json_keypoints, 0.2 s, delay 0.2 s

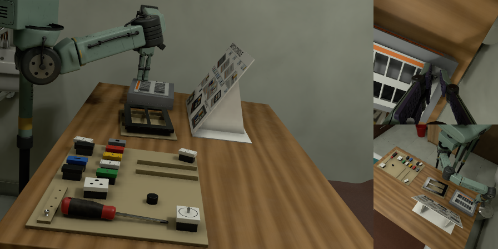R 325 609 69, 0 1 -100, -64 77 1, 15. Base. Camera 939 -1144 454, -21 93 -29, 96 26 14
{"arm": {"points": [324.6, 607.9, 188.5, 335.8, 595.5, 68.4, 313.7, 622.1, 68.6]}, "base": [0.0, 0.0, 0.000]}

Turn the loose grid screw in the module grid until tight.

{"arm": {"points": [329.5, 605.3, 188.5, 346.8, 606.4, 68.5, 312.2, 605.9, 68.5]}, "base": [-0.1, 0.1, 0.000]}
